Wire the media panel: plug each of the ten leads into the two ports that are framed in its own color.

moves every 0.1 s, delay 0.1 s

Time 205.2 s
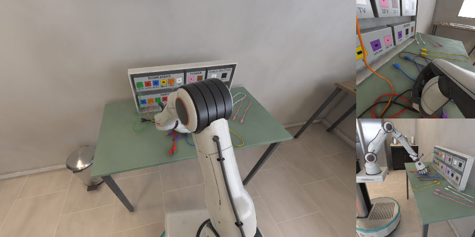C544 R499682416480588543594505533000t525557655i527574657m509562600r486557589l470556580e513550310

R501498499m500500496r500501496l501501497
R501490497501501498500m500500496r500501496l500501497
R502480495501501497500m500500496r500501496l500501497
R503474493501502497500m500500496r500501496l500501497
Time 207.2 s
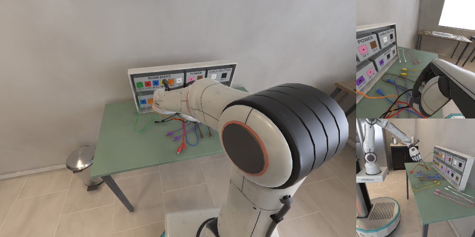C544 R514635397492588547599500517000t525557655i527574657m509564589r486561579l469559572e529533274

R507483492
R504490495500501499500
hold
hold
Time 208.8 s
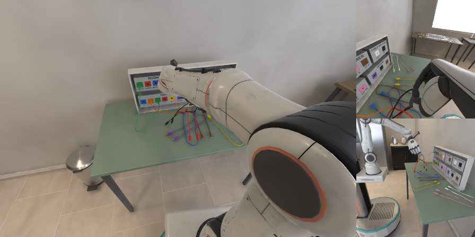C544 R524614396495588547600500510000t525557655i527574657m509564589r486561579l469559572e534532266

hold
hold
hold
hold
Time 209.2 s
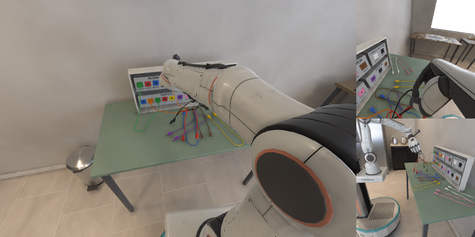C544 R526612396495588547600500509000t525557655i527574657m509564589r486561579l469559572e534532265

hold
R501499499
hold
R501499500
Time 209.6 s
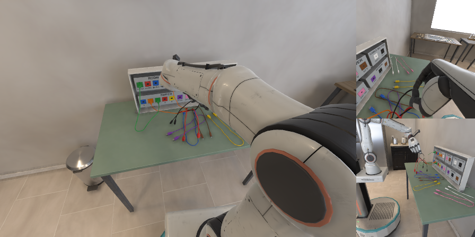C544 R526612396496588547600500509000t525557655i527574657m509564589r486561579l469559572e534532265

hold
hold
hold
R501499499
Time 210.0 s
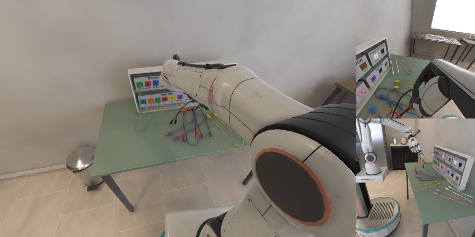C544 R526612396496588547600500509000t525557655i527574657m509564589r486561579l469559572e534532266

R502497499
R503495500
R504493500
R504494500500501500500
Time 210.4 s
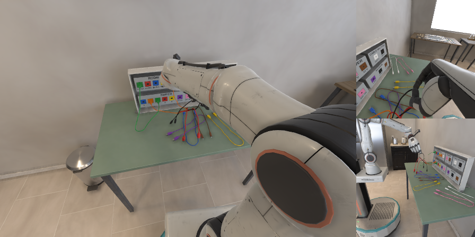C544 R526611396496588547600500509000t525557655i527574657m509564589r486561579l469559572e534532265

R503494499
R503494500
R504494500
R504494499
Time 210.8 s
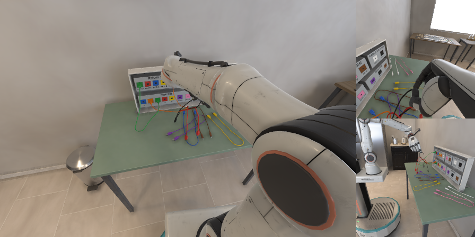C544 R528608396496588547600500508000t525557655i527574657m509564589r486561579l469559572e534532265

R503494499
R503494500501501500500
R504495500
R504494500
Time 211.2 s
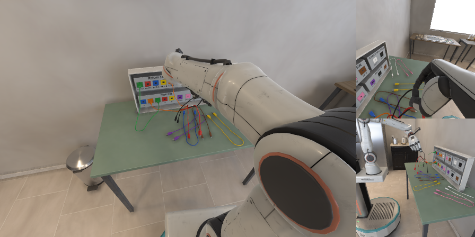C544 R529606397496588547600500507000t525557655i527574657m509564589r486561579l469559572e535532264

R503494500
R503494500
R503494499
R503494499
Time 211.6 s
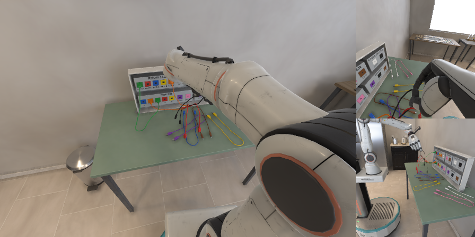C544 R530604397496588547600500507000t525557655i527574657m509564589r486561579l469559572e535532263

R503494500
R504494500500501500500
R504494499
R503494499
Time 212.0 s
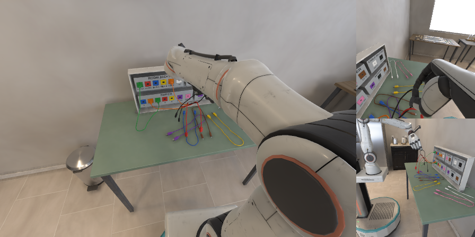C544 R531602397497588547600500507000t525557655i527574657m509564589r486561579l469559572e535532263

R503494500
R504494500
R504494500
R504494500
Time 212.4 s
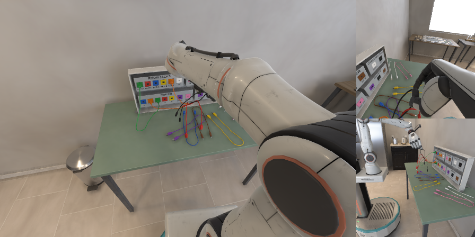C544 R532600397497588547600500507000t525557655i527574657m509564589r486561579l469559572e535532263

R503494499
R503494499500501500500
R503494500
R504494500
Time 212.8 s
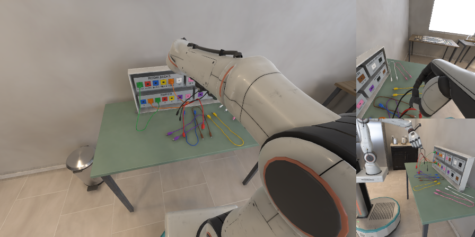C544 R533598397497588548600500506000t525557655i527574657m509564589r486561579l469559572e535532263

R504494499
R503494499
R503494500
R503494500
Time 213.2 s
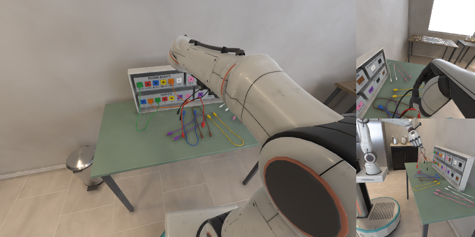C544 R534596397497588547600500506000t525557655i527574657m509564589r486561579l469559572e535532262

R504494500
R503494499
R502496499500501500500
hold
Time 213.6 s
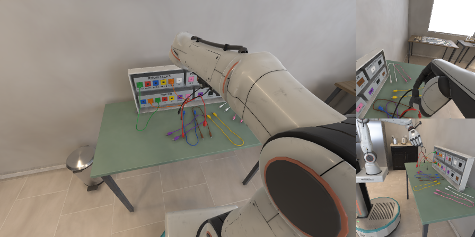C544 R536593398497588547600500506000t525557655i527574657m509564589r486561579l469559572e535532262

hold
hold
hold
hold
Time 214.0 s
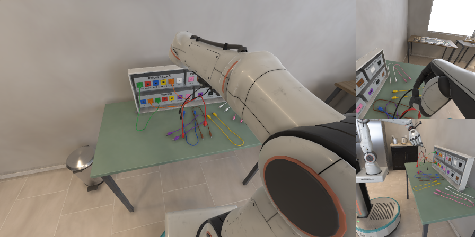C544 R536593398498588547600500505000t525557655i527574657m509564589r486561579l469559572e535532263

hold
hold
hold
hold
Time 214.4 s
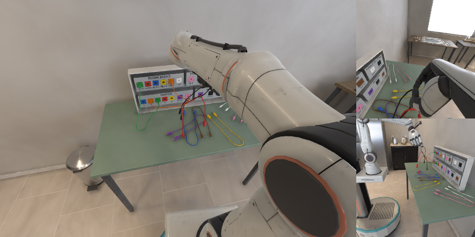C544 R536593398498588547600500505000t525557655i527574657m509564589r486561579l469559572e535532263

hold
hold
hold
hold
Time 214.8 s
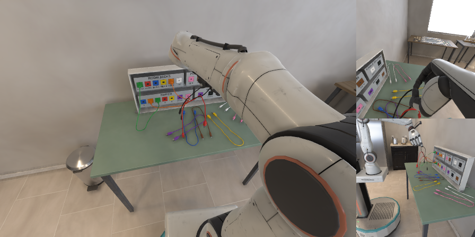C544 R536593398498588547600500505000t525557655i527574657m509564589r486561579l469559572e535532263

hold
hold
hold
hold
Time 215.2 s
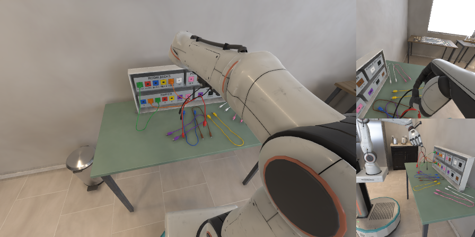C544 R536593398498588547600500505000t525557655i527574657m509564589r486561579l469559572e535532263

hold
hold
hold
hold
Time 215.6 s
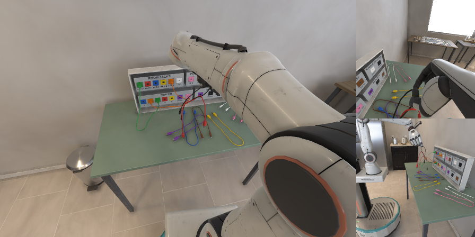C544 R536593398498588547600500505000t525557655i527574657m509564589r486561579l469559572e535532263

hold
hold
hold
hold
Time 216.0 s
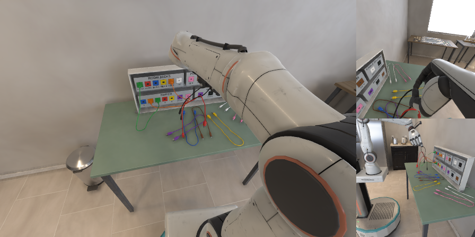C544 R536593398498588547600500505000t525557655i527574657m509564589r486561579l469559572e535532263

hold
R507507500
R513516501500501500500
R516521501500502500500
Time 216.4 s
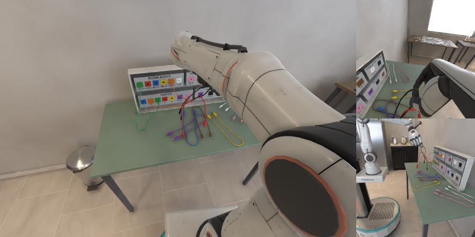C544 R538595398498588547600500505000t525557655i527574657m509564589r486561579l469559572e535532263

R516521501500502500500
R516521501500502500500
R516521501500503500500
R516521501
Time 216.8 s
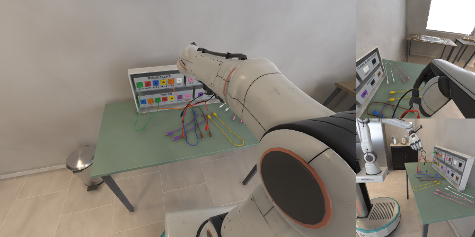C544 R544605399499588547600500502000t525557655i527574657m509564589r486561579l469559572e535532265

R516521502500502500500
R517520502500503500500
R517520502500503500500
R517520502500503499500
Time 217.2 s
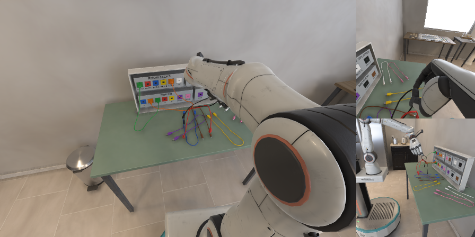C544 R551615400501588547600500498000t525557655i527574657m509564589r486561579l469559572e534532269

R517519502501503499500
R518519502501503500500
R517517502500503500500
R515515502
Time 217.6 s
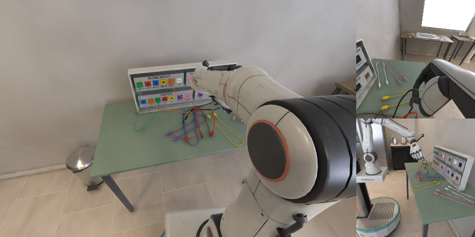C544 R559624402503588547600500494000t525557655i527574657m509564589r486561579l469559572e534533273

R512513502500502500500
R507507500
hold
hold
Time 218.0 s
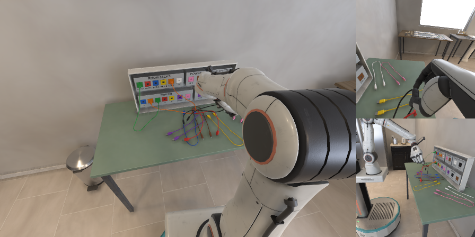C544 R563628403504588547600501491000t525557655i527574657m509564589r486561579l469559572e534533276

hold
hold
R503499499
R505500499
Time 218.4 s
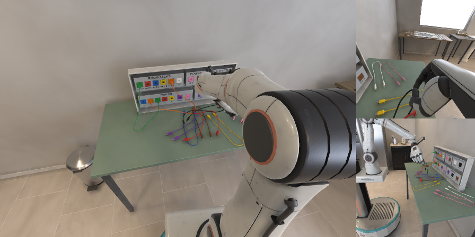C544 R563628403504588547600500491000t525557655i527574657m509564589r486561579l469559572e534533276

R506500499
R506500499500501500500
R506500499
R506500499
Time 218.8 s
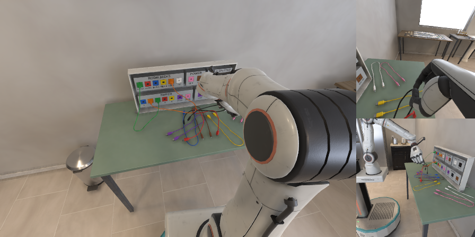C544 R565629403504588547600500491000t525557655i527574657m509564589r486561579l469559572e535533276

R506500498
R506500498
R506500498
R506500499500501499500
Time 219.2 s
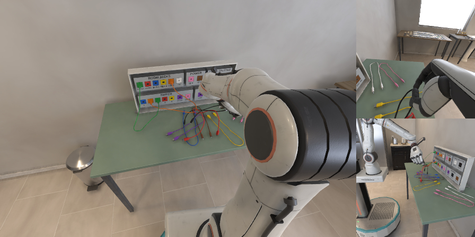C544 R568629402504588547600500490000t525557655i527574657m509564589r486561579l469559572e535533276

R506499499
R506499499
R506500498
R506500498
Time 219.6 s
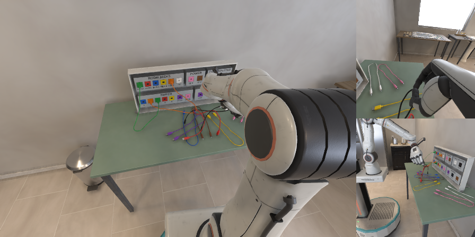C544 R570629402505588547599500490000t525557655i527574657m509564589r486561579l469559572e535533276

R506500499500501500500
R506500499
R506500499
R506500498
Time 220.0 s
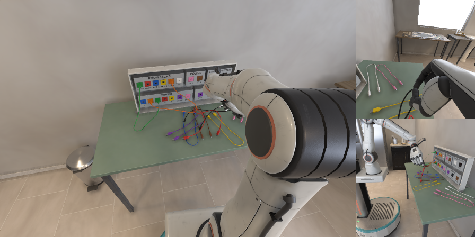C544 R573630402506588547599500489000t525557655i527574657m509564589r486561579l469559572e536533277

R506500498
R506500498501501500500
R506499499
R506499499
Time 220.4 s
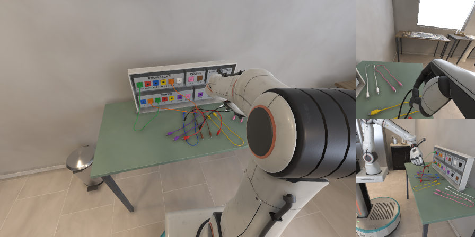C544 R575630402506588547599500488000t525557655i527574657m509564589r486561579l469559572e536533277

R506500499
R506500498500501500500
R506500498
R506500499
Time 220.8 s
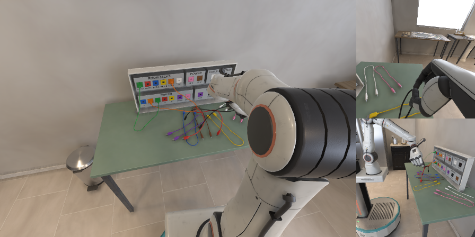C544 R577630402506588547599500487000t525557655i527574657m509564589r486561579l469559572e536533277

R507500499
R506500499
R506500498500501500500
R506500498
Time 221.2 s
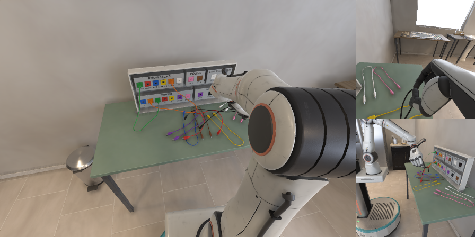C544 R580631402506588547599500487000t525557655i527574657m509564589r486561579l469559572e537533277

R506500499
R506500499
R506500499
R505500498
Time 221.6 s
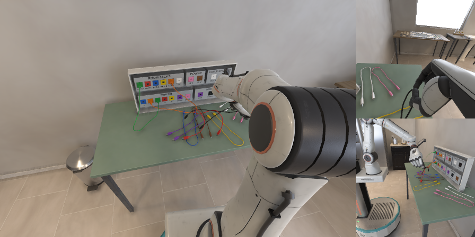C544 R582631401507588547599500486000t525557655i527574657m509564589r486561579l469559572e537533278

R505500498500501500500
R506500499
R506500499
R506500499
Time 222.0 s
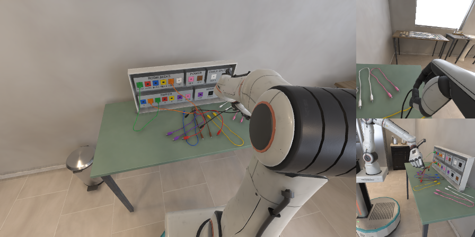C544 R585631401507588547599500486000t525557655i527574657m509564589r486561579l469559572e537533278

R506500498
R506500499500501500500
R506500499
R505500499
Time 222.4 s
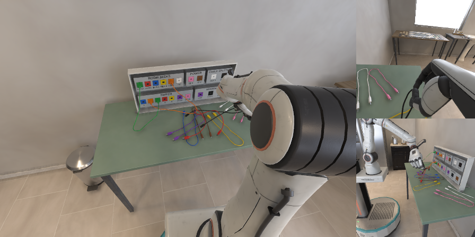C544 R587632401507588547599500485000t525557655i527574657m509564589r486561579l469559572e538534279

R505500498
R504500498
hold
hold
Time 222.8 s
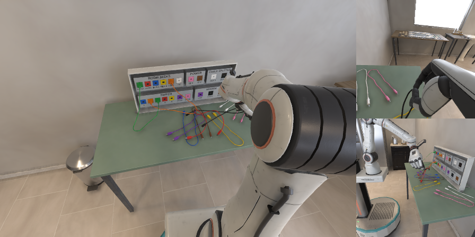C544 R589632401507588547599500485000t525557655i527574657m509564589r486561579l469559572e538534279

hold
hold
hold
hold
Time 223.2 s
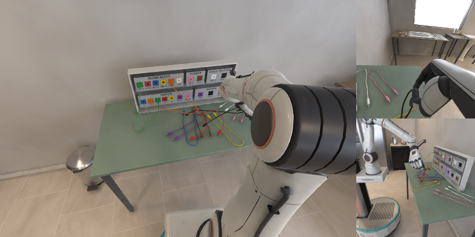C544 R589632401507588547599500485000t525557655i527574657m509564589r486561579l469559572e538534279

hold
R502499499
R505499500
R506499500500501500500
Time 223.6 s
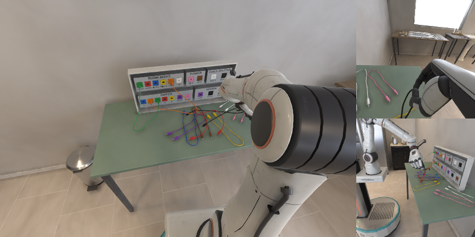C544 R589632401507588547599500485000t525557655i527574657m509564589r486561579l469559572e538534279

R506499500
R506500499
R506500499
R506500499
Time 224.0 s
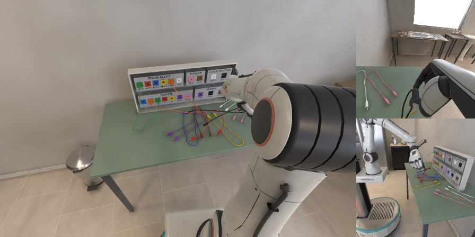C544 R592632401508588546599500484000t525557655i527574657m509564589r486561579l469559572e539534280

R506499500
R506499500500501500500
R506499500
R505500499
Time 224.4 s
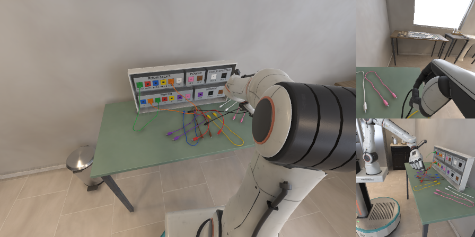C544 R595632401508588546599500483000t525557655i527574657m509564589r486561579l469559572e539534281

R505499499
R506499499
R506499500
R506500500500501500500
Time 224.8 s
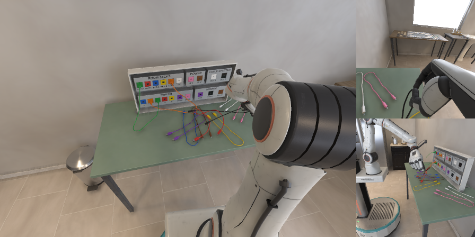C544 R597632401508588546599500483000t525557655i527574657m509564589r486561579l469559572e540534281

R506499500
R506499499
R506499499
R506500500
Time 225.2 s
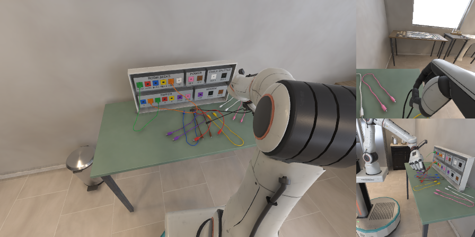C544 R600633402508588546598500482000t525557655i527574657m509564589r486561579l469559572e540534282

R506500500
R506499499501501500500
R506499499
R506499499
